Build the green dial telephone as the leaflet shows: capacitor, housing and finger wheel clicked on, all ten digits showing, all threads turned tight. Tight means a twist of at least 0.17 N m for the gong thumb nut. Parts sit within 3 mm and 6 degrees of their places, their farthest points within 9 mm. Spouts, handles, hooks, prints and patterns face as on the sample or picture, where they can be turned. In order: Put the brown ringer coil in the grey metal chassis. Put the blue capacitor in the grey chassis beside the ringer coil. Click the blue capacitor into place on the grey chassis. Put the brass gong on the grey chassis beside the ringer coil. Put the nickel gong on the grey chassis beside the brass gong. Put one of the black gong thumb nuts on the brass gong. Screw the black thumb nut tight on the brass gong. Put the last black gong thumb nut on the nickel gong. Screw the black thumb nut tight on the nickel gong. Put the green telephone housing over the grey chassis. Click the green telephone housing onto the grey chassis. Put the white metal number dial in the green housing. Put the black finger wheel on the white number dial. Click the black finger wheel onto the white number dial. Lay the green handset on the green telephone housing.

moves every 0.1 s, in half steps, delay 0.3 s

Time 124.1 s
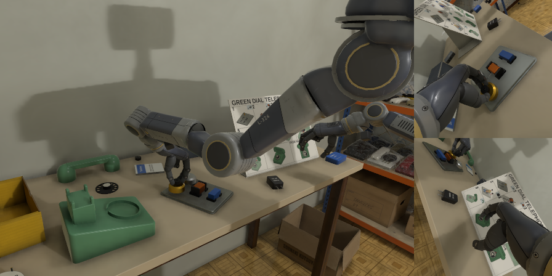C520 R601594487480593529407472524063t514507625i524585625m506586626r491540566l479539559e681573409 L480609450500600500416500445018t515470624i524437625m506437625r490459558l479460552e511554389

L502500498500406502500m500498500
L502500498500396500500t500501500r500500502l501501502
L502500498500394500500t500501500i500499500m500499500l501502503
L502498500500394500500r499499504
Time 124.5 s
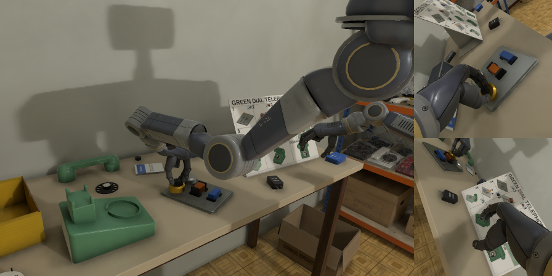C520 R601594487479593529407472524063t514507625i524585625m506586626r491540566l479539559e681573409 L480609449500600500438499422025t515473624i524434625m506433625r491460559l478460553e520566380

L502498500500396500500t500501500i500499500r499500504l500501503
L502498502500398502500r499500504
L500498502500398502500r500500502e558516504
L500498502500400502500r500500502l500500501e554508527
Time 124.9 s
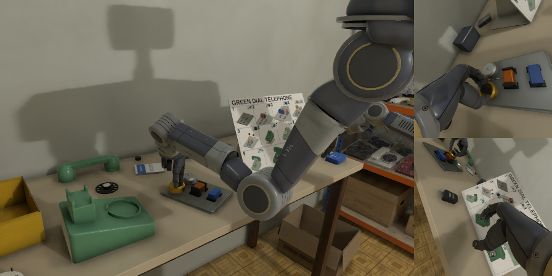C520 R601594487479593529407472524063t514507625i524585625m506586626r491540566l479539559e681573409 L480610449501600499514499401026t515474624i524433625m506432625r491460562l479461556e538577373

L502498500500402500500t500498500i500501500m500501500l500499502e541500537
L502498500500414500500t500495500i500505500m500504500
L502500502498434502500
L502500500498476500500t500496500i500504500m500504500
